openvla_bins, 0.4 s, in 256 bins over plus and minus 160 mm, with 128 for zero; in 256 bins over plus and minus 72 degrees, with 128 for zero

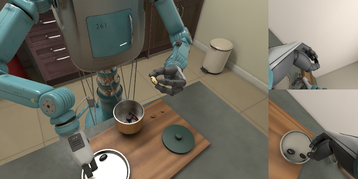R -140 230 549, -1 71 70, 49 61 -62, 17, tips 15 31 124, 23 62 125, 6 63 125. L 63 -26 485, -78 7 -62, -50 -68 54, 20, tips 15 -27 124, 24 -60 126, 6 -63 126. Base. Camera 633, 0 -71 -70

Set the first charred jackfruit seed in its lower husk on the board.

128 128 128 128 128 128 47 128 128 128 128 128 128 128 128 128 131 127 122 125 124 131 13 128 128 128 128 128 128 128 128 128 128 128 128
